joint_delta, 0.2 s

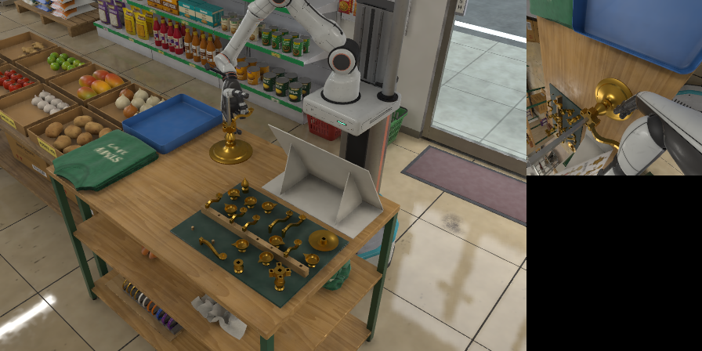R joints 63 42 105 18 91 -22, 430 -235 959, 28 96 1, 30 -8 -95, 136, tips 22 -16 175, 34 149 177, 9 149 178, -14 57 94, -31 55 85. Torso joints 579. Base. Camera 1674 1130 2041, -56 -56 -61, -70 71 -1

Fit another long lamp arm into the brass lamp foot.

R484500468490519516500t500508502i500497501m500498500r500500500l500500500 B500500500
